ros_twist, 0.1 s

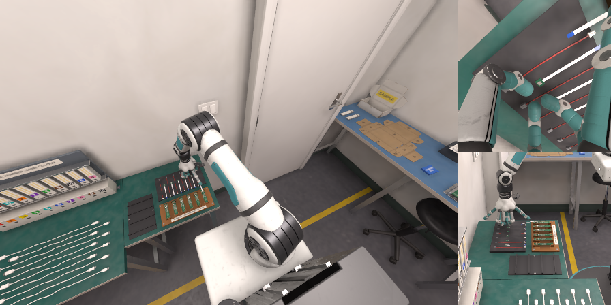R 629 163 830, 0 0 -100, 0 100 0, 18, tips 0 -17 132, 113 -37 129, 10 14 133, -10 14 133, -113 -36 129. Base. Camera 13 157 1731, 58 -26 -77, -40 -92 0

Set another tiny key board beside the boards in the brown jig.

twist: {linear: {x: -0.022, y: 0.005, z: -0.041}, angular: {x: -0.01, y: 0.00, z: 0.04}}
gripper: {position: 0.019}
thumb: {thumb_x: 0.000, thumb_y: 0.000, thumb_z: 0.000}
index: {index_x: 0.000, index_y: 0.000, index_z: 0.000}
middle: {middle_x: 0.000, middle_y: 0.000, middle_z: 0.000}
ring: {ring_x: 0.000, ring_y: 0.000, ring_z: 0.000}
little: {little_x: 0.000, little_y: 0.000, little_z: 0.000}
cmd_vel: {linear: {x: 0.000, y: 0.000}, angular: {z: 0.00}}
